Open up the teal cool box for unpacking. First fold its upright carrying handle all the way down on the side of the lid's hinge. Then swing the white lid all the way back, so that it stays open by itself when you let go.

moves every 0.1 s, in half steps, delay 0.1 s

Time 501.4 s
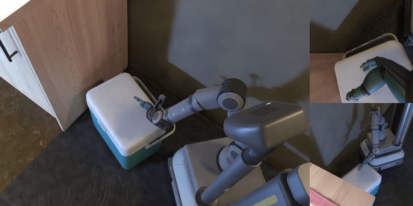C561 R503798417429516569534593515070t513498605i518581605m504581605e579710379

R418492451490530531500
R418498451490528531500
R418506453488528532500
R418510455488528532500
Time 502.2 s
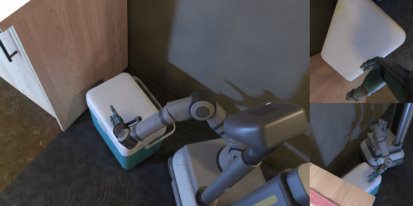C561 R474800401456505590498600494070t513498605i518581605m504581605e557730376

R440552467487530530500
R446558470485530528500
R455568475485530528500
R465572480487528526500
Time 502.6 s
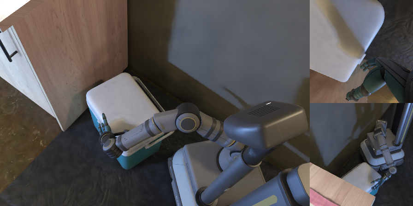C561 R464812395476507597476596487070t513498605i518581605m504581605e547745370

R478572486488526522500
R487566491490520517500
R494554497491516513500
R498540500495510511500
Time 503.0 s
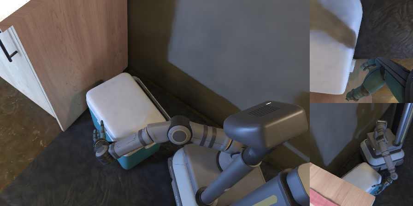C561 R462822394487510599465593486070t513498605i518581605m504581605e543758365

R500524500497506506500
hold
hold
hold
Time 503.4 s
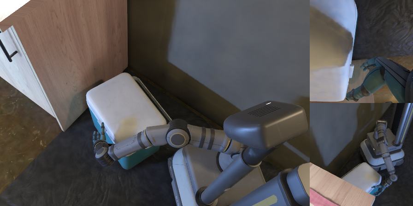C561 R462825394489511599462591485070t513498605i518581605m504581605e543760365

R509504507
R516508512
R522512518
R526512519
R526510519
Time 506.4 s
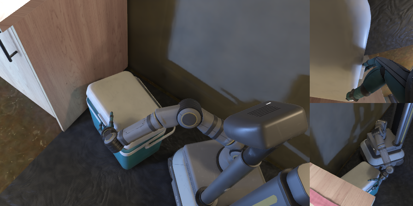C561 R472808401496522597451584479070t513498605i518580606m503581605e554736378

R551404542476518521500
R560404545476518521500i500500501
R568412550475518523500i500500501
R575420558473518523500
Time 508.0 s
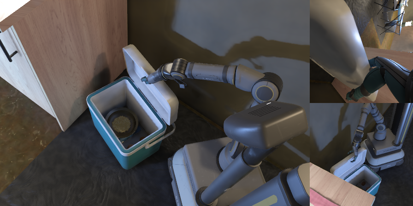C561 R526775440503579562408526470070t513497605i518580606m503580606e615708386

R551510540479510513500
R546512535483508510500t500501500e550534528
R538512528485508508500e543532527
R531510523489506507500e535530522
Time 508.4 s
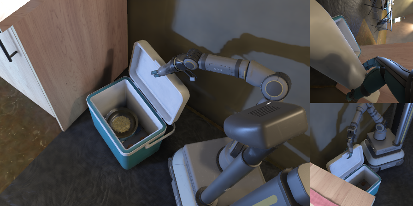C561 R535776446500585552405516473070t513497605i518580606m503580606e624714392

R522508516491504505500e526524517
R516508512494502503500e520520514
R509506507496502500500e511512509
hold
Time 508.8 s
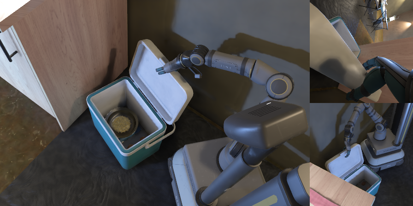C561 R538778448499588548404513474069t513498605i518580606m503580606e628718395

hold
hold
hold
hold
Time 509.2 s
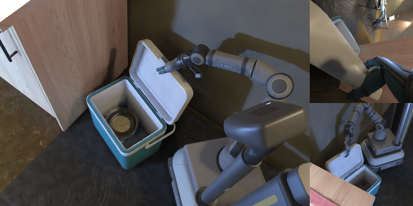C561 R538778448499588548404513474069t513498605i518580606m503580606e628718395

hold
R500504500
hold
hold
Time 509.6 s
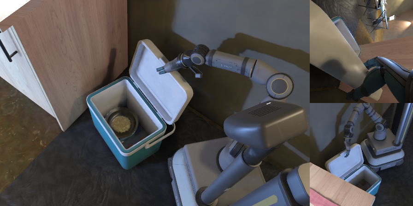C561 R538778448499588548404513474069t513498605i518580606m503580606e628718395

hold
R498492500t500497500i500504500m500504500
R496478496t500492499i500508499m500509500
R489458493t500492499i500508499
R482444488m500506499
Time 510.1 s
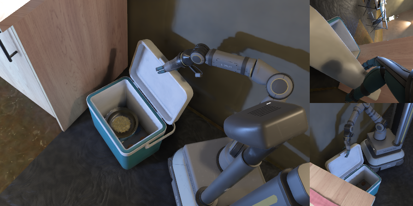C561 R537774448499588548404513474080t513492604i518588605m503587606e628717394

R469430479
R458424469e479488494
R451424463e473490497
R449434464
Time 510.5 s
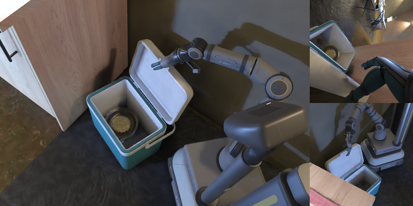C561 R530761443499588548404513474080t513490603i518587605m503590605e624714393

R456450469
R467466476
R482482486
hold
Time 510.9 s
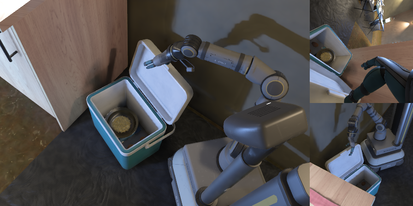C561 R524753438499588548404513474080t513490603i518587605m503590605e619712392

hold
hold
hold
hold
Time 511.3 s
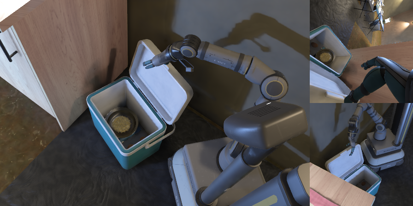C561 R524753438499588548404513474080t513490603i518587605m503590605e619712392

hold
hold
hold
hold
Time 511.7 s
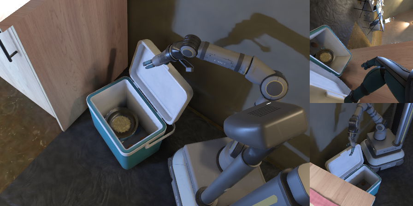C561 R524753438499588548404513474080t513490603i518587605m503590605e619712392

done
